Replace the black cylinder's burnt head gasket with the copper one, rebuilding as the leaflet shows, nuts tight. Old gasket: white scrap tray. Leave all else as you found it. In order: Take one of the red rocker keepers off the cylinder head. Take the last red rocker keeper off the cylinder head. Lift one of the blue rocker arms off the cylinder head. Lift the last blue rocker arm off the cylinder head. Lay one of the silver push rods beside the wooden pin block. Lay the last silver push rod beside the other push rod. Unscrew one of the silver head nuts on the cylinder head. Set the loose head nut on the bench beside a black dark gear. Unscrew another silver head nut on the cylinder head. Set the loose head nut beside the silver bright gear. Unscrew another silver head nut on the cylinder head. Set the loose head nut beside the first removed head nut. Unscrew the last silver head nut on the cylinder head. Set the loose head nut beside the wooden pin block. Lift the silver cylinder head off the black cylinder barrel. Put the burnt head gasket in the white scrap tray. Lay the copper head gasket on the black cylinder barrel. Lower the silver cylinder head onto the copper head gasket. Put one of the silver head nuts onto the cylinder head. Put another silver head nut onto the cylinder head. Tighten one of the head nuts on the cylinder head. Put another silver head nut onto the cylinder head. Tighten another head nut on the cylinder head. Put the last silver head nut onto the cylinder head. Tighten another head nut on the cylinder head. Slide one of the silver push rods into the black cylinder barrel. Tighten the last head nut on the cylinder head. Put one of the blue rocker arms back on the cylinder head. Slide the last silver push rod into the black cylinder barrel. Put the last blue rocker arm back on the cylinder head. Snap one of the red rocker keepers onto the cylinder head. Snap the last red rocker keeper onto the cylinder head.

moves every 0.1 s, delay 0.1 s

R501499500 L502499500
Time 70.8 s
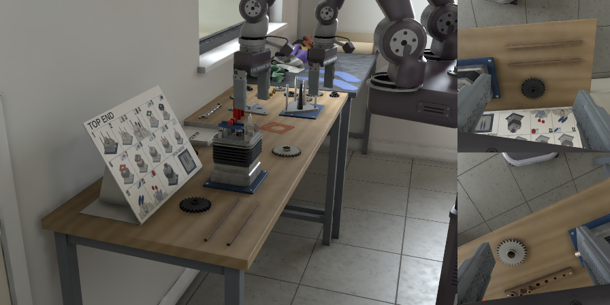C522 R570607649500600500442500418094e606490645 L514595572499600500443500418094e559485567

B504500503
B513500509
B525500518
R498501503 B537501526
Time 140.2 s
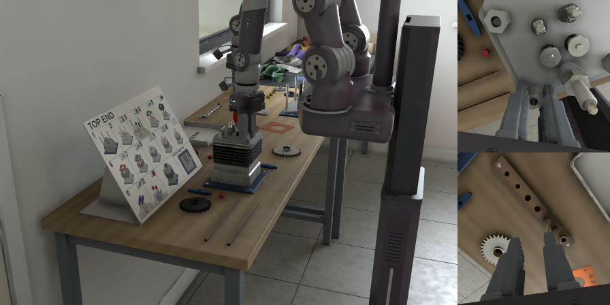C522 R511624701500600500436500577025e550511684 L513635621500600500580500560017e528511608

hold
hold
L501500499500504500510
L501500499500511500508
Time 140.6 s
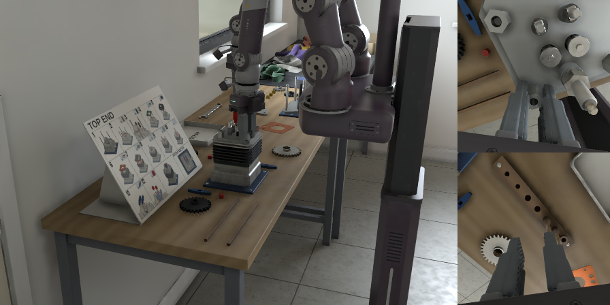C522 R511624701500600500436500577025e550511684 L513635621500600500580500560017e528511608

L501500500500528500500
L500499500500544500500
L500499500500552500500
L501500499501553500500
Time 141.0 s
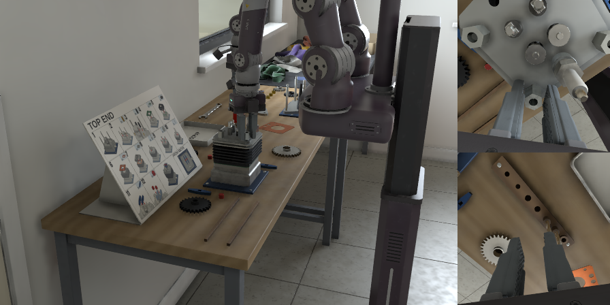C522 R511624701500600500436500577025e550511684 L513635621500600500597500524025e528511608

L501500499501553499500
L501499499500553499500
L501499500500553500500
L501499500500553500500
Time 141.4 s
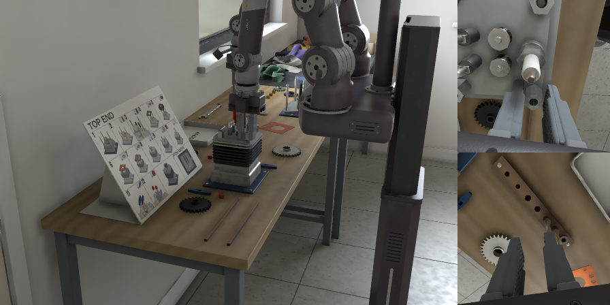C522 R511624701500600500436500577025e550511684 L513636621500600500584500446025e528511608

L501499499500553500500
L501500499501549500476
L501500499501527499500
L501499499500501499500
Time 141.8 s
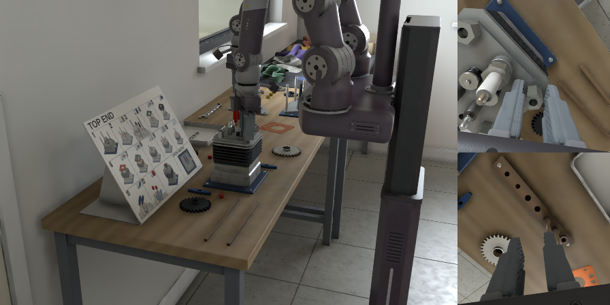C522 R511624701500600500436500577025e550511684 L513636621499600500522500402017e528511608

L501499499499478500500
L501499499499462500500
L501499499500455500500
L501499499499454500500
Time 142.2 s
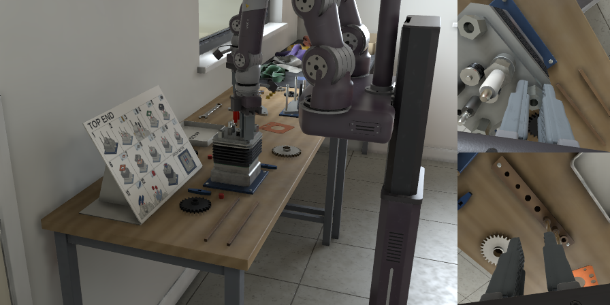C522 R511624701500600500436500577025e550511684 L513636621500600500545500411016e528511608

L501499499499455500500
L501499499499455500500
L501500499500455500500
L501499499500458501500
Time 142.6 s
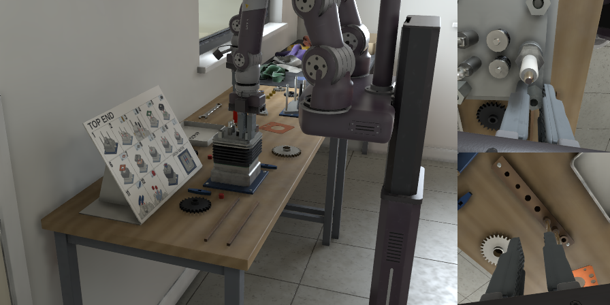C522 R511624701500600500436500577025e550511684 L513635621500600500592500460016e528511608

L501497499500474501500
L501494499500491500500
hold
hold
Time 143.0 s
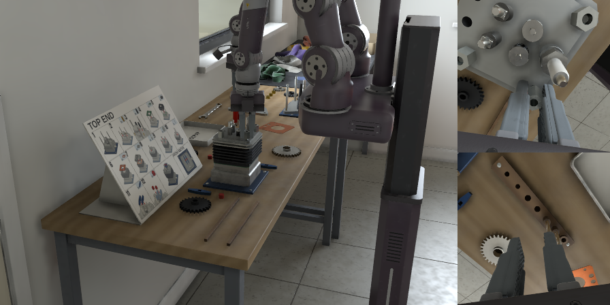C522 R511624701500600500436500577025e550511684 L513634621500600500600500500016e529510607

hold
R499500483 L499489497500497500500
R496501466 L496480493500492500500
R495501453 L489482481500478500500
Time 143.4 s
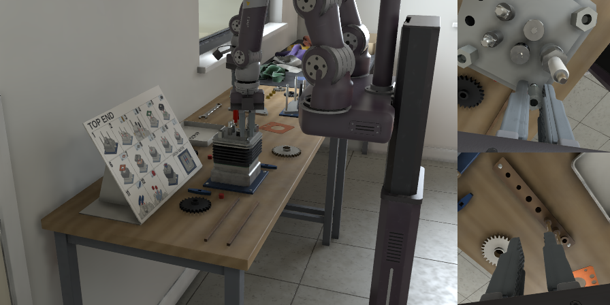C522 R510624698500600500437500577025e550511683 L513632621500600500600500501016e530509606

R494502446 L480489470500465500500
R493502443 L474499462499458500500
R493502444 L471508459499457501500
R493503445 L472518460498462501500
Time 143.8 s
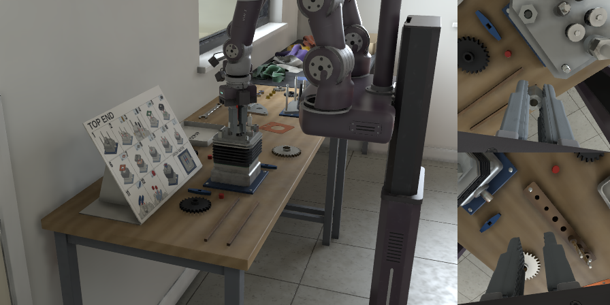C522 R507625676500600501436499577025e547512671 L505628609501600501589499546016e528506596

R493503446499500500500 L474525463498468501500
R494502453 L476530465499474501500
R495501463 L477533465499480501500
R497500479 L477535466499483501500
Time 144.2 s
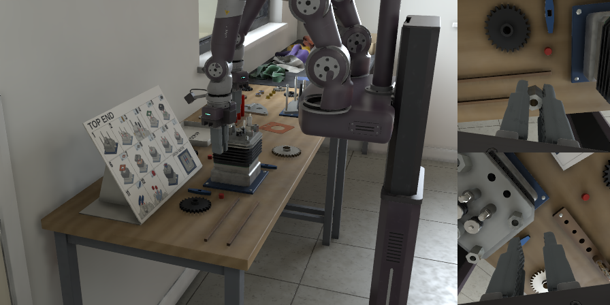C522 R503626654500600501437500577025e545514659 L492638593501600501556499583016e513514588

L478535467499485501500
L478535468499487501500
L479535468499488501500
L481537469499487501500
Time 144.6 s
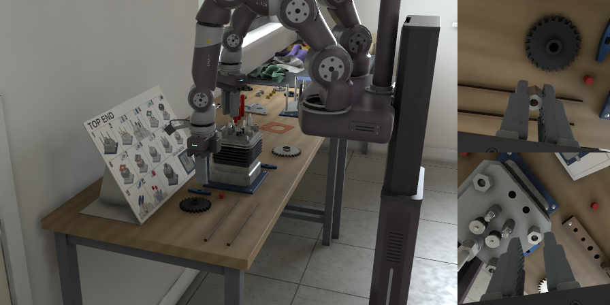C522 R501627649500600500437500577025e544515657 L481653579501600500535499594016e500529578

L483537473499487501500
L488532481500487501500
L494525490500488501500
L499518497499493501500
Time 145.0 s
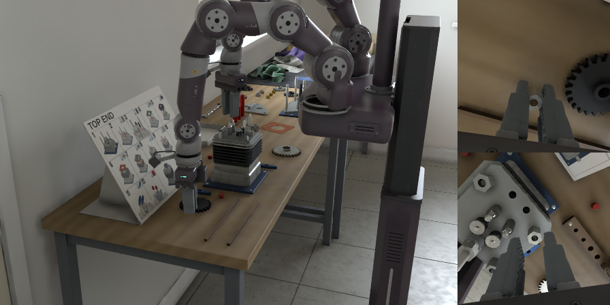C522 R501627649500600500437500577025e544515657 L474669567501600501516499599016e492544569

L501513500
L501507501
L501502500
hold
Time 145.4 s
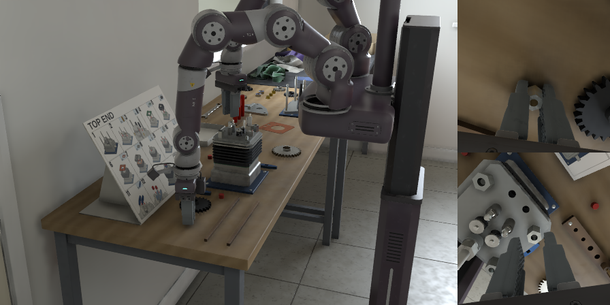C522 R502627649500600500437500577025e544515657 L473675566500600500509500600016e490550569

hold
hold
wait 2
R502499501
hold
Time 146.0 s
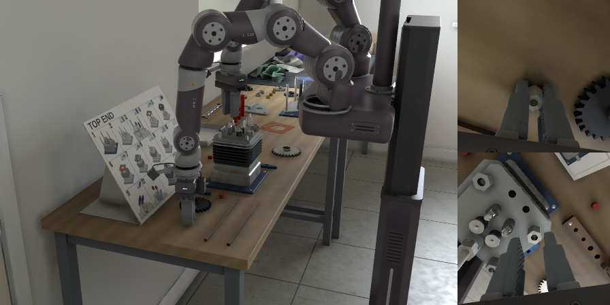C522 R502627649500600500437500577025e544515657 L473675566500600500510500600016e490550569

hold
hold
R501508501 L501501500500500500511
R501516502 L501499500
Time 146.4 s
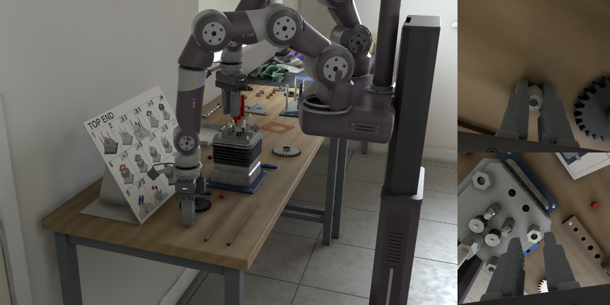C522 R502627649500600500436500577025e544515657 L473675566500600500510500600019e490550568

R501516502 L501485501
R501512501 L502469501500503500500
R503509501 L502461502500516500500
R503508501 L502459503500532500500
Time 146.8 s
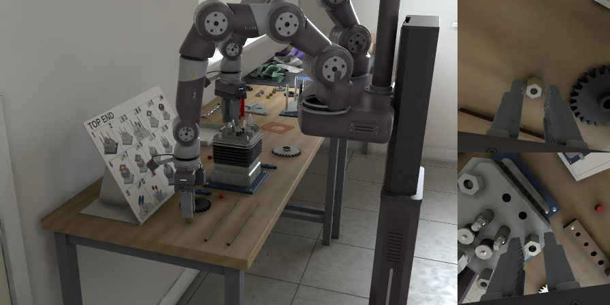C522 R501634649500600500436500577025e541519656 L473667566500600500514500599027e492544569

L503461504500544500500
R501501500500500500475 L503465505500551499500
L502470506500554499500
R500499501500499500500 L502475506501555499500
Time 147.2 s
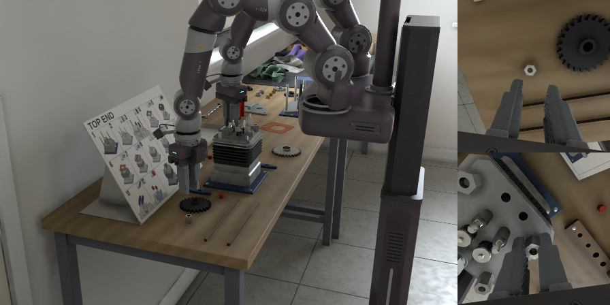C522 R502636649500600500437500577016e540520656 L474651568499600499573501568027e499530571

R500499501500494500500 L503479506501554499500
R500499501500485500500 L503481506501554500500
R500499501500468500500 L502483506500554500500
R500499501500453501500 L503484507500554500500
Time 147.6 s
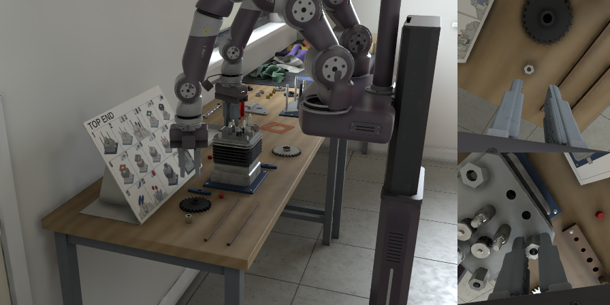C522 R502636649500600500424500566016e539520656 L475642570500600500600500492027e504523573

R501499501500446501500 L503485507501554500500
R501499501499444500500 L503486506501553500500
R501499500499444500500 L504488505500553499500
R501499500499445500500 L504489505500554500500
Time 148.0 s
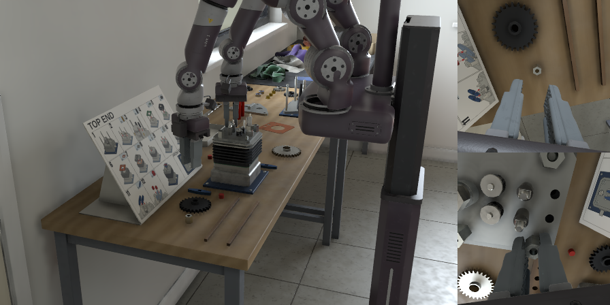C522 R502636649500600501401500490016e540520656 L475636573500600500563500422027e508518575

R501499501499445500500 L503489506500554500500
R501499501499445500500 L502489505500554500500
R501499501499445500500 L502490505500554500500
R501500501499445500500 L503491505500554500500
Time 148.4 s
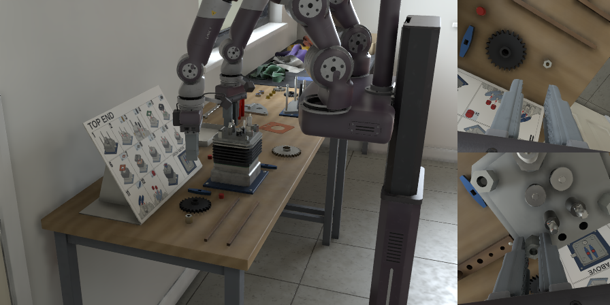C522 R502636649500600501441500419016e540520656 L476632574499600500486500401027e511515576

R502500501499445500500 L503492505500554500500
R502500501500445500500 L502492504500554500500
R502500501500445500500 L502492504500554500500
R502500501500445500500 L502493504500554499500
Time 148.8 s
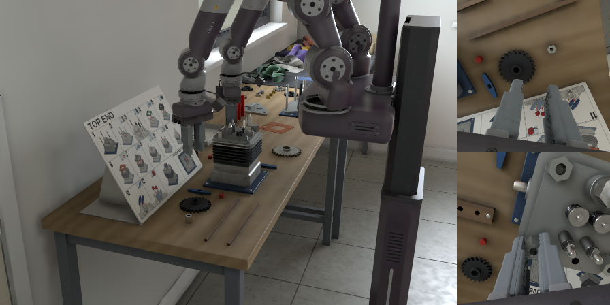C522 R502636649500600500520500402016e540520656 L477628576499600500418499443027e514512577

R502500502500444500500 L502493504500553500500
R502500502500444500500 L502493504501553500500
R502500502500445500500 L503493504501554500500
R501500502500445500500 L502494504500554500500
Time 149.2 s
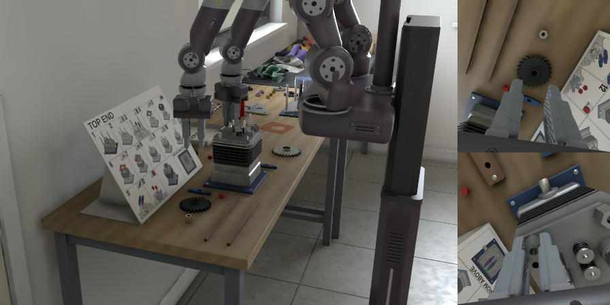C522 R502635649500600500587500450016e540520656 L477626577500600500402500521027e516511578

R501500502500445500500 L502495503500554500500
R501500502500445500500 L501495503500552500500
R501500502500445500500 L501496503500545500500
R501500502500444500500 L501497502500536500500
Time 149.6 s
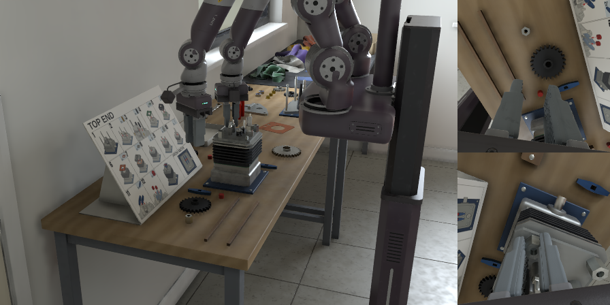C522 R502635649500600500595500531016e540520656 L477624579500600500446500584027e517510579

R501500502500444500500 L501499501501520500500
R501500502500445500500 L501499501501507500500
R500500502500445500500 L502499501500501500500
R500500502500448500500
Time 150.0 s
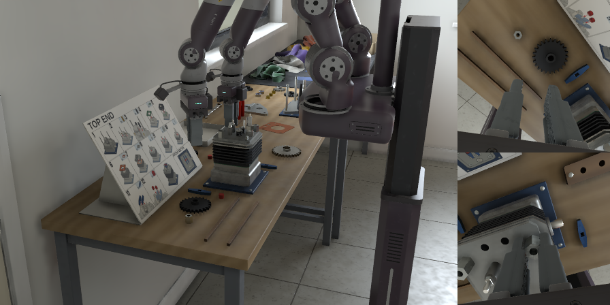C522 R502635649500600500540500592016e540520656 L478624579500600500470500596027e517509579

R500500502500468500500
R500500501500489500500
hold
hold
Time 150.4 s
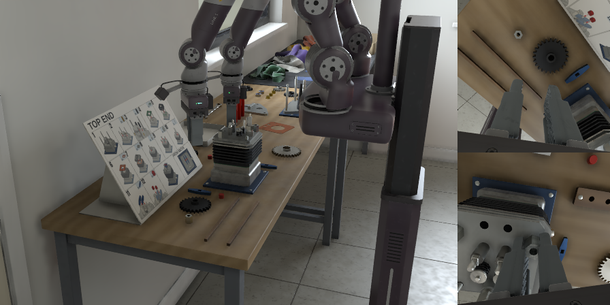C522 R502635649500600500502500600016e540520656 L478624579500600500470500595027e518509579

hold
hold
hold
L501499502
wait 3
R500500501500504500510
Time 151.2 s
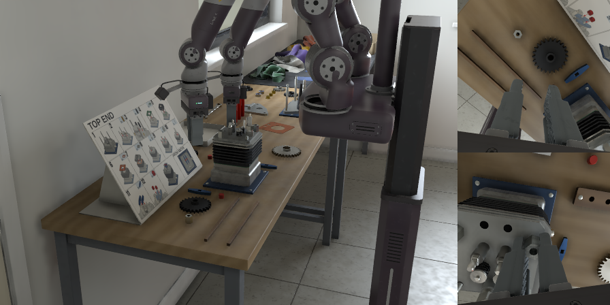C522 R502635649500600500501500600016e540520656 L478623579500600500470500595027e518509579

R500500501500512500509
R501500501500530500500
R502499501500547500500
R502499501500555500500
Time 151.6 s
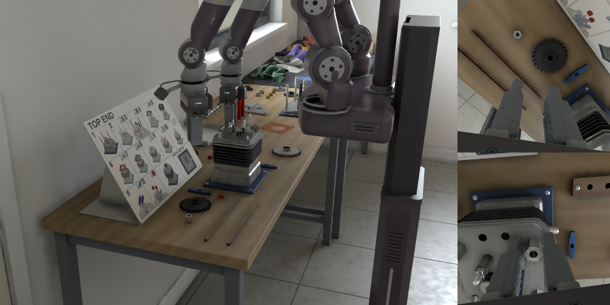C522 R502636649500600500533500594025e540520656 L477624579500600500470500595027e518509579

R502499500500557500500
R501499500500557500500
R501499501500556500500
R501500501500556500500
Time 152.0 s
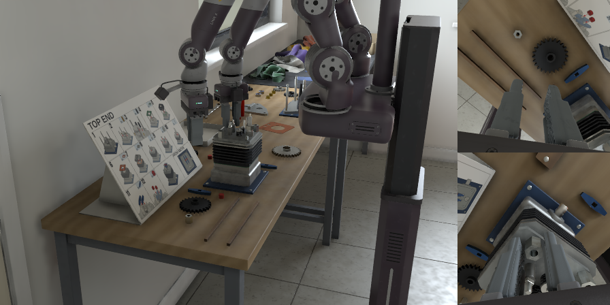C522 R502636649500600500593500536025e540520656 L478624579500600500470500595027e518509579

R501500500500557499500
R502499500500557499500
R502499501501556500500
R501499501501556500500
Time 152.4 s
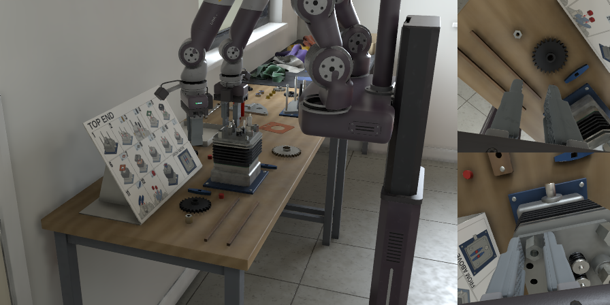C522 R502636649500600500588500453025e540521656 L478624579500600500470500595027e518509579

R501499500500557500500
R501499500500557500500
R501499501500557500500
R501500501500557500500
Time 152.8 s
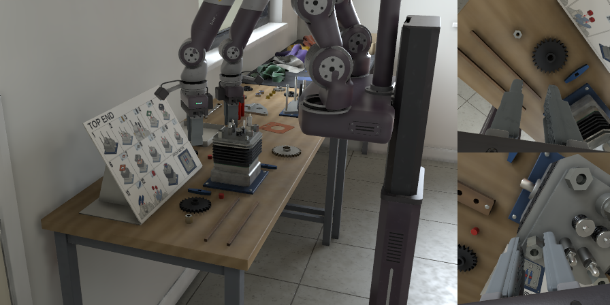C522 R502636649501600500522500402025e540521656 L478624579500600500470500595027e518509579

R501500500500556501500
R501499500500556501500
R502499501500557500500
R502499501500557500500
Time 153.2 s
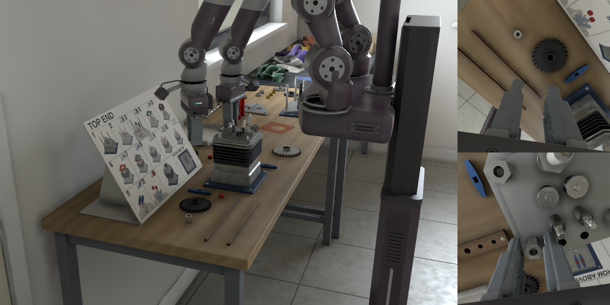C522 R502636649500600500440500420025e540521656 L478624579500600500470500595027e518509579

R501499501500556500500
R501499500500556500500
R501499500500557500500
R501499500500557500500
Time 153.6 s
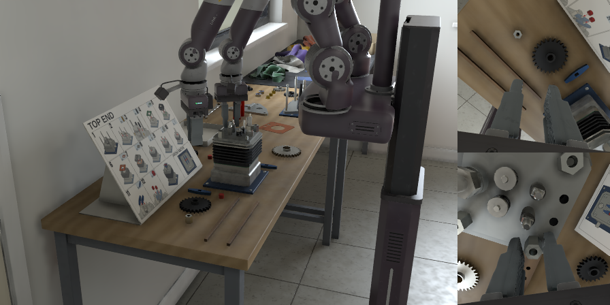C522 R502636649500600500400500493025e540521656 L478624579500600500470500595027e518509579

R502499501500552500488
R502500501500529500500
R501500501500501501500
R501500501500472501500
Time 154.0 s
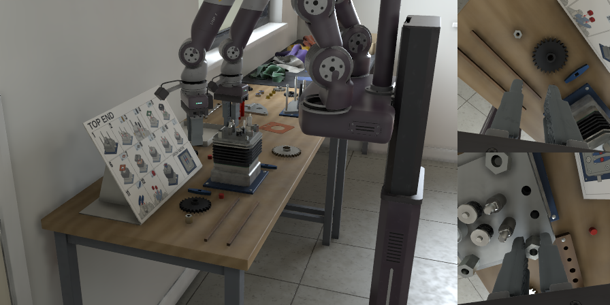C522 R502636649500600500412500548016e540521656 L478623579500600500470500595027e518509579

R501500501500452500496
R501500501500445500500
R501500501500443500500
R501500501500443500500
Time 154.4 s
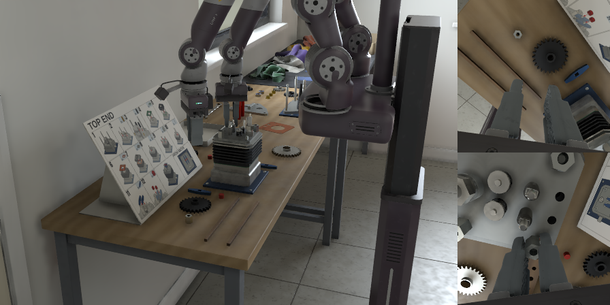C522 R502636649500600500402500480016e540521656 L478624579500600500470500595027e518509579

R501500501500443500500
R501500501499443500500
R501500501499444500500
R501500501500444500500
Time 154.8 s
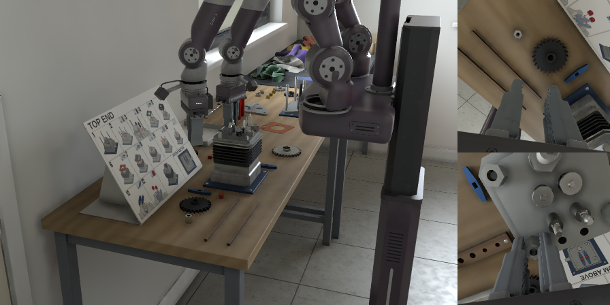C522 R502635649500600500451500413016e540521656 L478624579500600500470500595027e518509579

R501500501500443500500
R501500501500443500500
R501500501499443500500
R501500501499444500500
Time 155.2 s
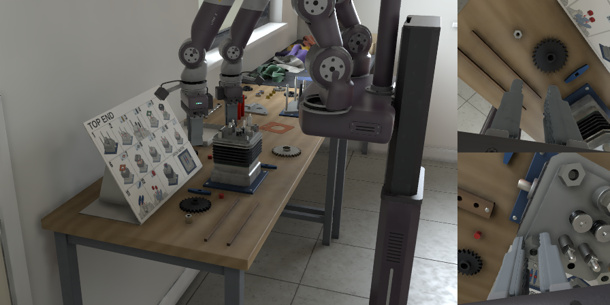C522 R502635649500600500535500406016e540521656 L478624579500600500470500595027e518509579

R501500502500444500500
R501500502500443500500
R501500502500443500500
R501500502499444500500
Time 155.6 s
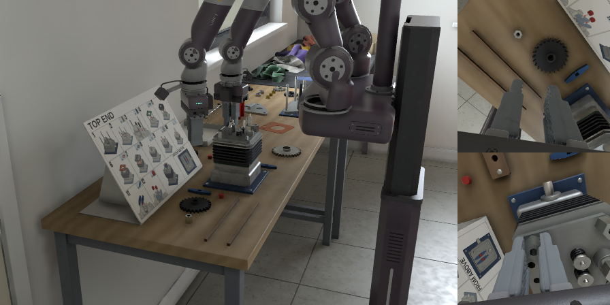C522 R502635649500600500594500465016e540521656 L478624579500600500470500595027e518509579

R501500502499444500500
R501500502500443500500
R501500502500443500500
R501500502500443500500
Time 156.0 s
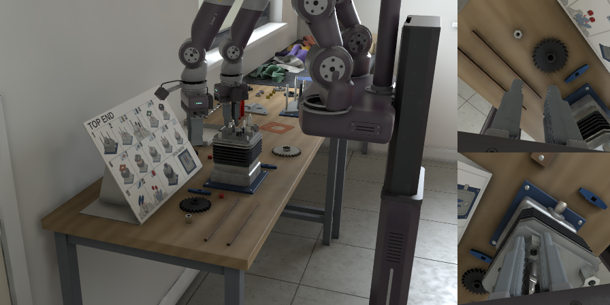C522 R502635649500600500587500548016e540521656 L478624579500600500470500595027e518509579

R501500502500443500500
R500500502499444500500
R500501502499448500500
R500501501500467500500
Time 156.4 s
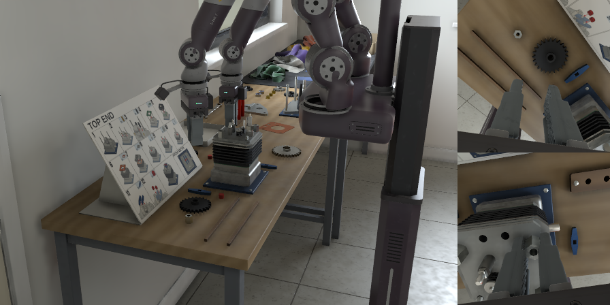C522 R502635649501600500521500598016e540521656 L478623579500600500470500595027e518509579

hold
hold
R500501501500500501500
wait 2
R500501501500505500510
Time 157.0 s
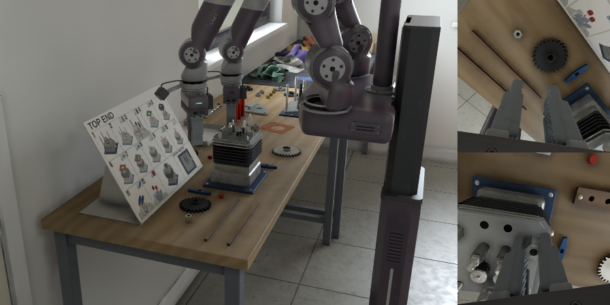C522 R502635649500600500501500600016e541521656 L478624579500600500470500595027e518509579

R500501501500512500508
R501500501500529501500
R502499501500547501500
R502499501500555500500
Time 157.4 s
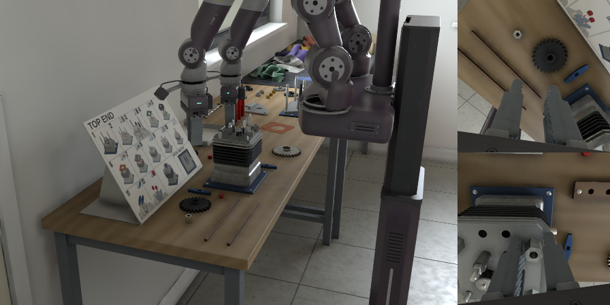C522 R501636649500600500524500597024e540521656 L477624579500600500470500595027e518509579

R502499501500557500500
R501499500501557500500
R501499500501557500500
R501499500500557500500
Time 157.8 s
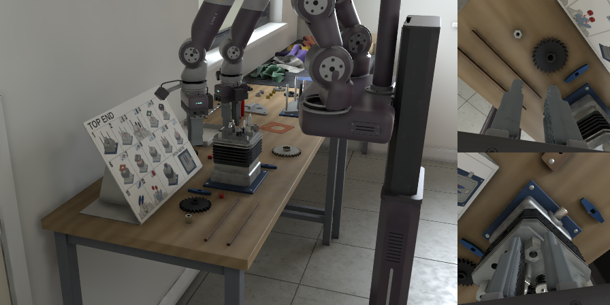C522 R502636649500600500589500546024e541521656 L478623579500600500470500595027e518509579

R502500501500556500500
R502500501500556500500
R501499501500557500500
R501499500500557500500
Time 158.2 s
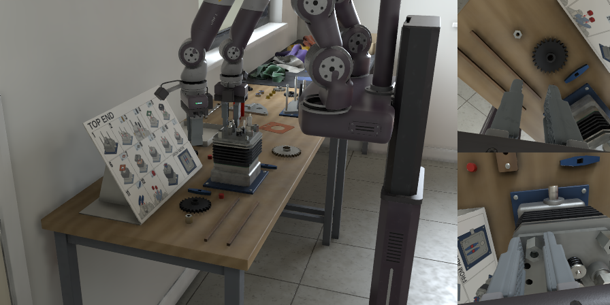C522 R502636649500600500593500463024e541521656 L478624579500600500470500595027e518509579

R501499500500556500500
R501499500500556500500
R501499501500557500500
R501499501500557500500
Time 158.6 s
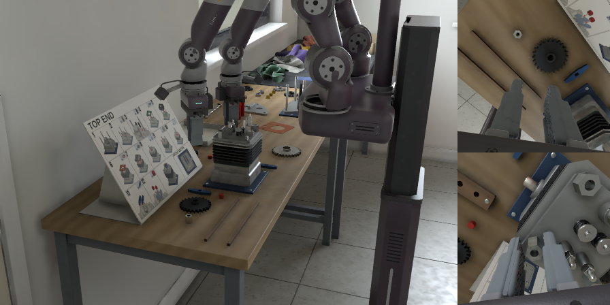C522 R502636649500600500533500406024e541521656 L478624579500600500470500595027e518509579

R502499501500557500500
R502500500500557500500
R501500500500556500500
R501499500500556500500
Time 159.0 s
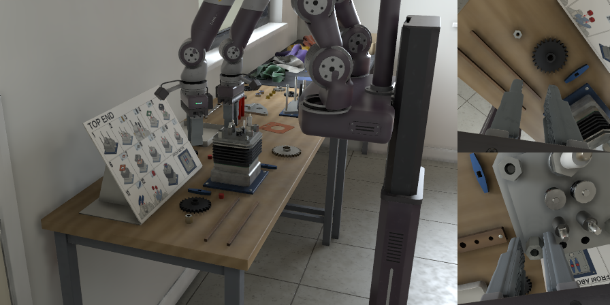C522 R502636649500600500449500414024e541521656 L478624579500600500470500595027e518509579

R501499501500557500500
R501499501500557500500
R501499501500556500500
R501499501501556500500
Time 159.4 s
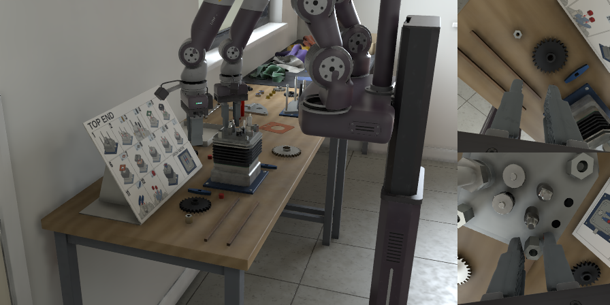C522 R502636649501600500402501483024e540521656 L478624579500600500470500595027e518509579

R502499500501552500488
R502499500500529501500
R500499501500501501500
R500499501500473500500
